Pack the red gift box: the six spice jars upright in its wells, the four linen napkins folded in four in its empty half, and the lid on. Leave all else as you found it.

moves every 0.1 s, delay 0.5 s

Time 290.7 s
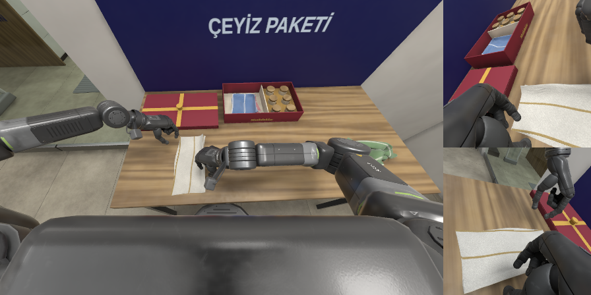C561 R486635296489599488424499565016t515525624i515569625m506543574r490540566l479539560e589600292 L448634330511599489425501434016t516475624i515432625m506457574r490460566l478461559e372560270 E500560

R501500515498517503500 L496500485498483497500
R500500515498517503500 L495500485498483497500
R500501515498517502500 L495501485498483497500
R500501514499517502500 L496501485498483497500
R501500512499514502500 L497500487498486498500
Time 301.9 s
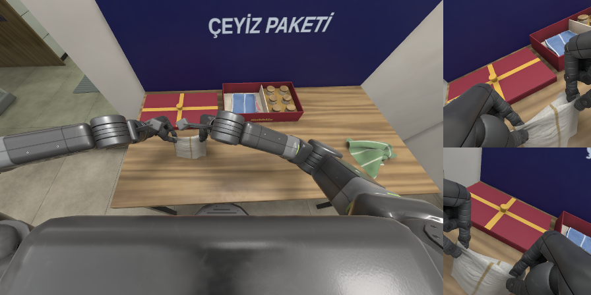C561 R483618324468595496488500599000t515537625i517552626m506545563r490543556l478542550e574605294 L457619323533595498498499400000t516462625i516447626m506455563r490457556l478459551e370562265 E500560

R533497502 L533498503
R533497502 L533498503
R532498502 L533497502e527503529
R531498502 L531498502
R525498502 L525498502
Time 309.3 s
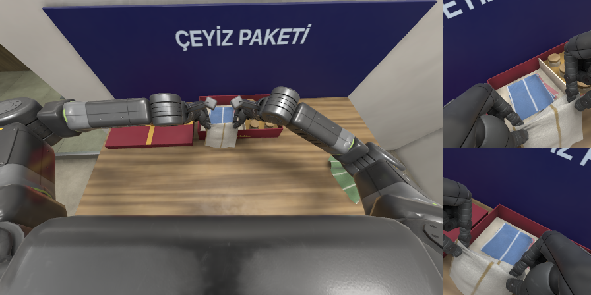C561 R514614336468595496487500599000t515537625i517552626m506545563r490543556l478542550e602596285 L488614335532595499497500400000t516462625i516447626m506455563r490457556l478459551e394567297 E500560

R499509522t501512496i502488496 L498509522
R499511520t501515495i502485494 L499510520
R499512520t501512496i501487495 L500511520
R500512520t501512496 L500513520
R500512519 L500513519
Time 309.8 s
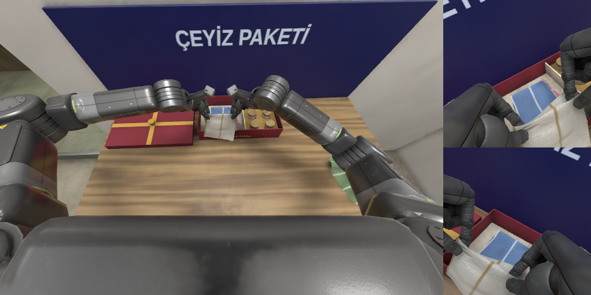C561 R512618352469595495485500599000t515537625i517551626m506545563r490543556l478542550e596596290 L487618351531595498494500400000t516462625i516447626m506455563r490457556l478459551e396567298 E500560

R500513518 L500513518
R500513518 L499512518
R500512516 L499512516e510502506
R500511515 L500512515
R500511513 L500511514
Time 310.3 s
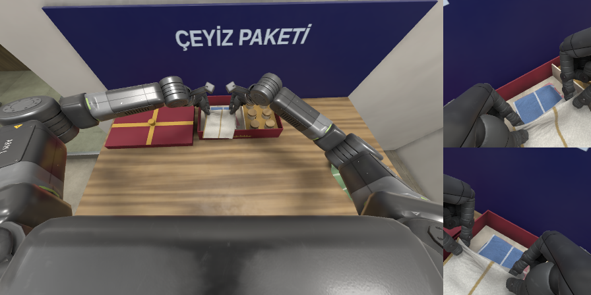C561 R512624362469595495485500599000t515538625i518552626m506545563r490543556l478542550e592596292 L487624361531595498494500400000t516462625i516447626m506455563r490457556l478459551e399569300 E500560

R500512513 L500512513
R500512513e492498505 L499512513
R500512513 L500512512
R500511513 L499511513
R500511512 L500510512
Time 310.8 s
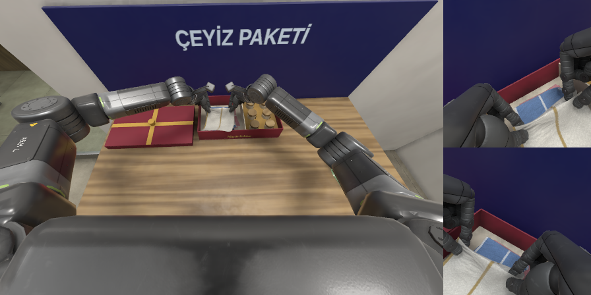C561 R512631370469595495486500599000t515538625i518552626m506545563r490543556l478542550e588597294 L486631369531595498494500400000t516462625i516447626m506455563r490457556l478459551e404571302 E500560

R500509511 L500509511
R500508510 L500508510
R500508510500500499500 L500508510
R500507510 L500507510
R500505509 L500506509
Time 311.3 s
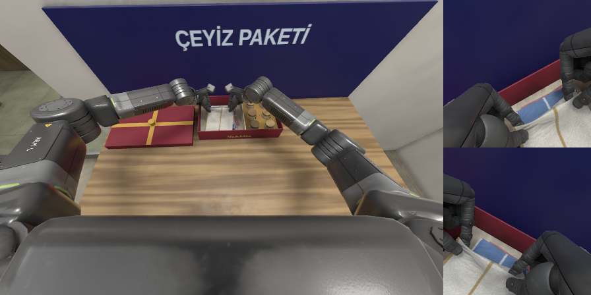C561 R511637377469595495486500599000t515538625i518552626m506545563r490543556l478542550e583597296 L486637376531595498494500400000t516462625i516447626m506455563r490457556l478459551e408574304 E500560

R501504506 L500504506
L500501503
hold
R500499499
hold
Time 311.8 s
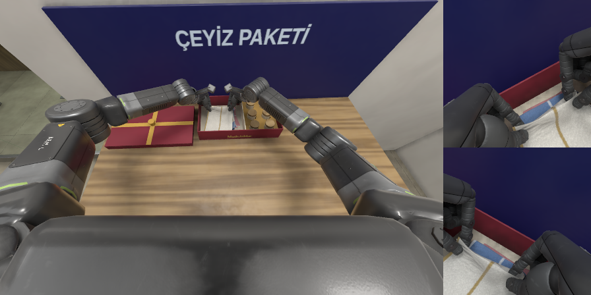C561 R511642383470595495485500599000t515538625i518552626m506545563r490543556l478542550e578596298 L486642382531595498494500400000t516462625i516447626m506455563r490457556l478459551e414577305 E500560

hold
R500495497 L500495497
R501491495 L500492495
R501487492 L500487492
R501484490 L500484490
R500482489 L500481489e491489500
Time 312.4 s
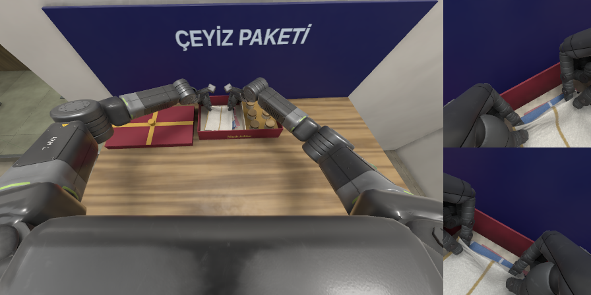C561 R511643384470595495485500599000t515538625i518552626m506545563r490543556l478542550e577596299 L486643383531595498494500400000t516462625i516447626m506455563r490457556l478459551e415577306 E500560

R501481489 L501481489
R500480488499500500500 L500480487499500501500
R501478486498500500500 L500479486497500500500
R500476485496500500500 L500476484496500500500
R501475484496499500500e509489503 L500475483496500500500
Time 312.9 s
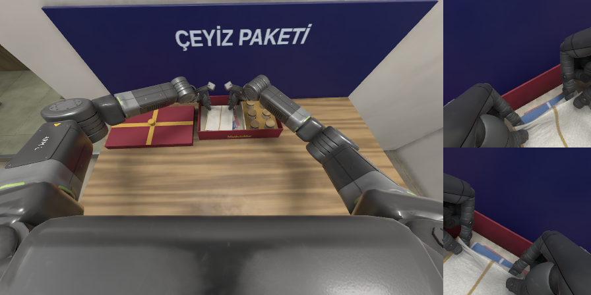C561 R512638381470595496485500599000t515538625i518552626m506545563r490543556l478542550e580596298 L486638380531595498494500400000t516462625i516447626m506455563r490457556l478459551e412575305 E500560

R501475483496499500500 L501475483496500500500
R501476482495500500500t501513496i501485494 L501475483495500500500
R500476483495500500500t501512496i501487495 L501476483495501500500
R500475483495500500500 L500475482495501500500
R501476482493500500500 L500477482493500499500e496485500
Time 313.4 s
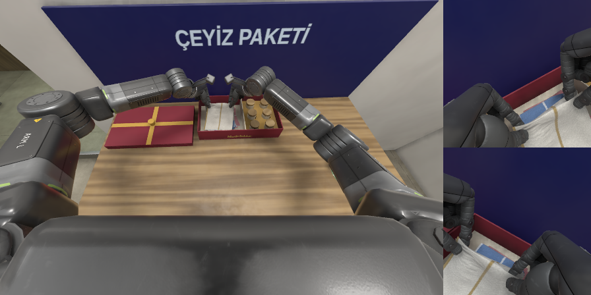C561 R512626374470595492485504599000t515538625i518552626m506545563r490543556l478542550e585593298 L486626373531595495494496400000t516462625i516447626m506455563r490457556l478459551e406568304 E500560

R501476481490500499500 L500476482491500499500
R501478481489500499500 L501478481489500500500
R500480479489499499500 L500480479489500500500
R500484476489500500500 L501485476488500499500
R501489473488500500500 L500489473488500499500
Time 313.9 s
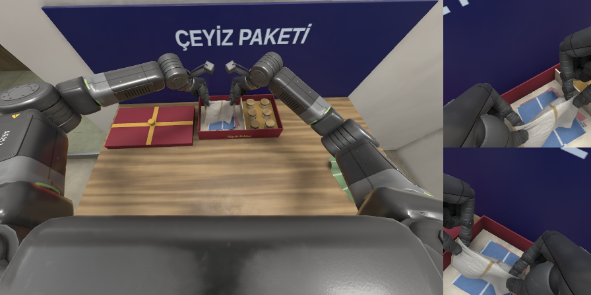C561 R512616366470594485485511598000t515538625i517553626m506545563r490543556l478542550e588590299 L486616365531594487494489401000t516462625i516447626m506455563r490457556l478459551e403564303 E500560

R501494471488500499500 L501494471488501500500
R501497470488499499500 L501496470488501500500
R501498470488500499500 L501498469487500499500
R502499471488500500500 L501499470488500499500e495497497
R501499475490500500500 L500500475490500500500e497498498
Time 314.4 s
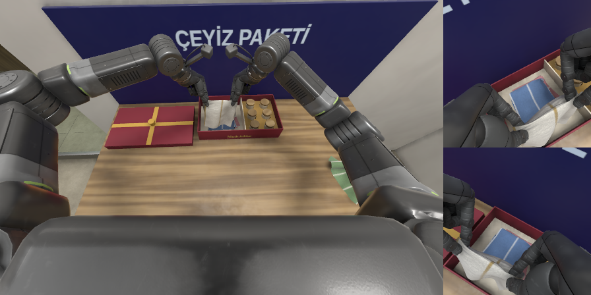C561 R512606355470590468486529595000t515538625i517552626m506545563r490543556l478542550e588585301 L487607354532590470494470405000t516462625i516447626m506455563r490457556l478459551e402557303 E500560

R501500481492500500500 L500499482493500500500
R501500490 L500499490
hold
R500499499
hold
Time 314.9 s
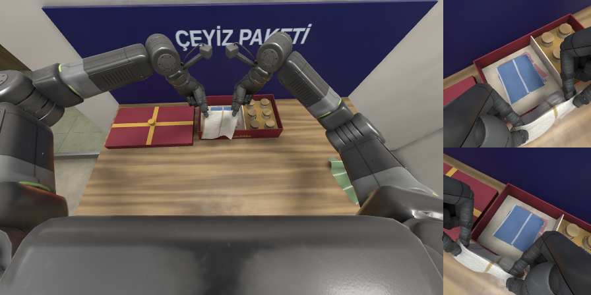C561 R512605340471582450486548587000t515538625i517552626m506545563r490543556l478542550e589586301 L487605339533582452493452413000t516462625i516447626m506455563r490457556l478459551e399557302 E500560

hold
hold
hold
hold
hold
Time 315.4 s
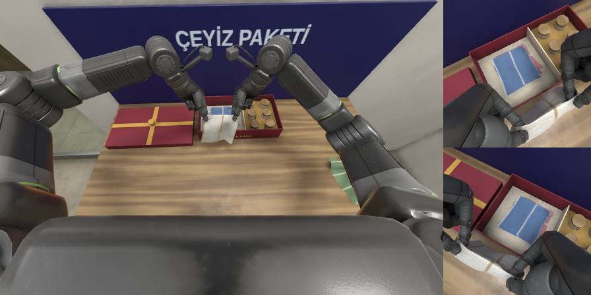C561 R512606337471579446486552584000t515538625i517552626m506545563r490543556l478542550e589587300 L487605336533579449493448415000t516462625i516447626m506455563r490457556l478459551e399557302 E500560

hold
hold
hold
hold
hold
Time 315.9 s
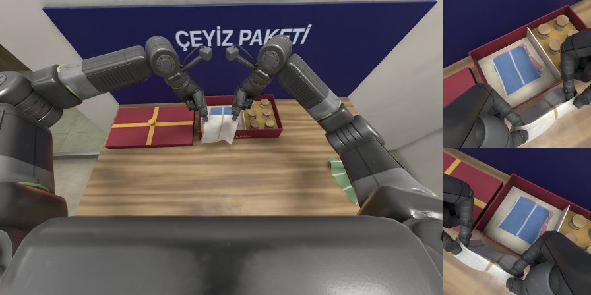C561 R512606337471579446486552584000t515538625i517552626m506545563r490543556l478542550e589587300 L487605336533579449493448415000t516462625i516447626m506455563r490457556l478459551e399557302 E500560

hold
hold
hold
hold
hold
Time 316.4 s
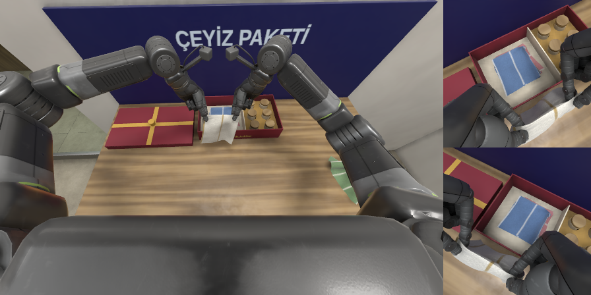C561 R512606337471579446486552584000t515538625i517552626m506545563r490543556l478542550e589587300 L487605336533579449493448415000t516462625i516447626m506455563r490457556l478459551e399557302 E500560

hold
hold
R501504500 L501504499
R501510500 L501510500
R501518501 L501518501
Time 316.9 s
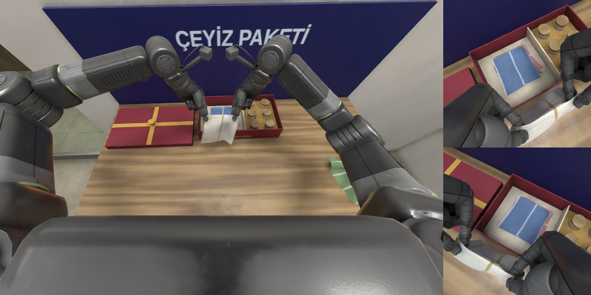C561 R512606337471579446486552584000t515538625i517552626m506545563r490543556l478542550e589587300 L487605336533579449493448415000t516462625i516447626m506455563r490457556l478459551e399557302 E500560

R501523503 L501523503
R501525506 L501525505
R501523508 L500524508
R501519510501500500500 L500520511
R501517513 L500517513501500500500
R500514514502500500500 L500513515502500500500
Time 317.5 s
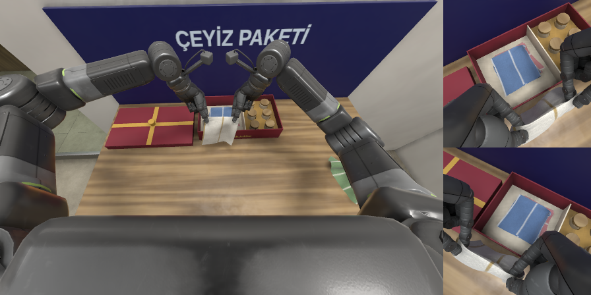C561 R513609337471579446486552584000t515538625i517552626m506545563r490543556l478542550e589588299 L487609336533579449493448415000t516462625i516447626m506455563r490457556l478459551e399559302 E500560

R500513516 L499513516502500500500
R500512517502500500500t501513496i502485494 L500511517502500500500
R500511517502500500500t501512496i502486495 L500511517502500500500e509502505
R500509517503500500500t501513496 L500510518503500500500
R499508518504500500500t500512497i500487495 L499508518503500500500
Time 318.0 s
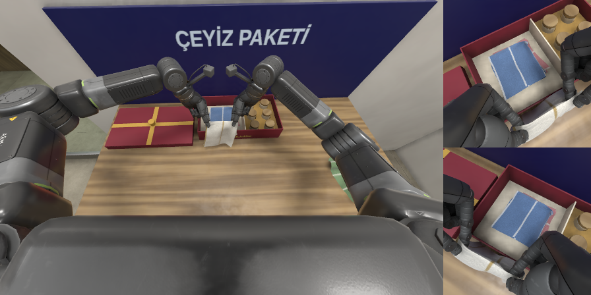C561 R513622343471579446486552584000t515538625i517552626m506545563r490543556l478542550e588592298 L487622342533579449493448415000t516462625i516447626m506455563r490457556l478459551e403566303 E500560

R500507519504500500500i499487495 L500507519504499500500
R500506519504500500500t500513496 L500506519504499500500
R500506520504500500500 L500506519504500501500
R500506519504500500500e492495506 L499506519504500501500
R500506519504500500500e492495506 L499506519504500500500
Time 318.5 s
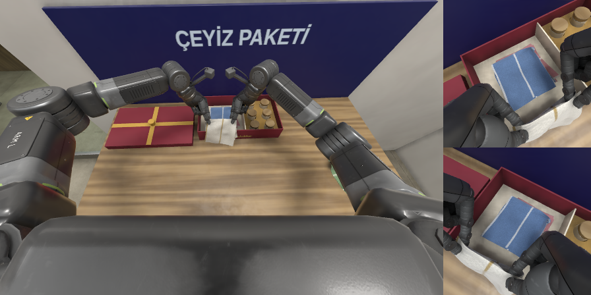C561 R513627351471581448486550586000t516537625i520552626m506545563r490543556l478542550e584592299 L487627350533581451493451413000t516462625i516447626m506455563r490457556l478459551e406567304 E500560

R500506518504500500500t502516495i503485494 L499506518504500500500
R500506517504501500500t502514496i502487495 L499506517504500500500
R500506516504501500500t502516495i503485494 L500506516504500500500
R500506515504500500500t502514496i502487495 L499506516504500500500
R500506515504500500500 L500506515504500500500
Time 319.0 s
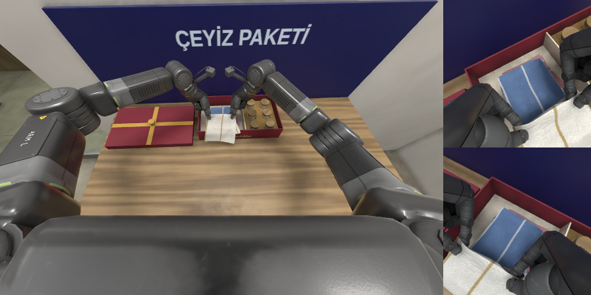C561 R513632362472584454485544589000t514537625i517551625m506545563r490543556l478542550e579590302 L487632361532584457493456410000t516462625i516447626m506455563r490457556l478459551e412569307 E500560

R500506515504500501500 L500506515504499501500
R500506515504500501500t503514496i502485495 L500506515504499501500
R500506513504500500500t504516495i503483494 L499506513504500500500
R500505511504500500500t504518494i503481492 L499506511504500500500
R500505510504500500500t502513496i500487495 L500505510504500500500
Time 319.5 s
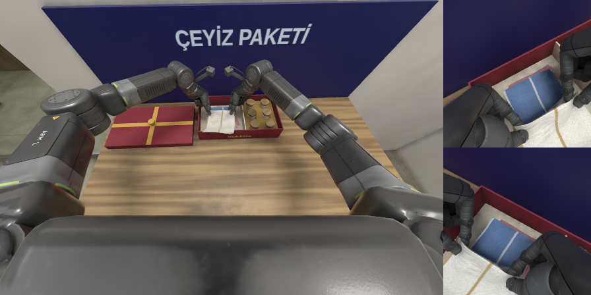C561 R512635371471587459486538591000t514538625i519552626m506545563r490543556l478542550e575589304 L487635370533587462493462408000t516462625i516447626m506455563r490457556l478459551e417572308 E500560

R500505510503500500500 L500505510503500500500
R500505510503500500500 L499506510503500500500
R500505510503501500500 L500506510503500500500
R501505508503501500500 L500504508
R500503505502500500500 L500502506502500500500
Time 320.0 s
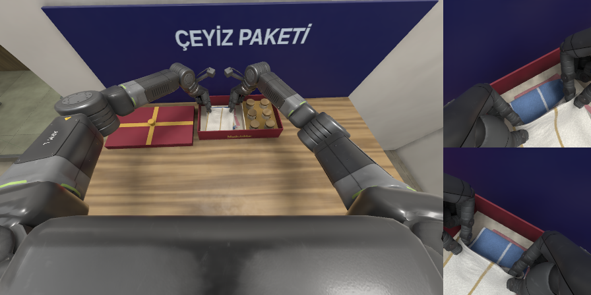C561 R512639378471589464485533593000t513538625i518551626m506545563r490543556l478542550e571589305 L487639377532589467493467406000t516462625i516447626m506455563r490457556l478459551e420573309 E500560

R500501502
hold
hold
L499499499
hold
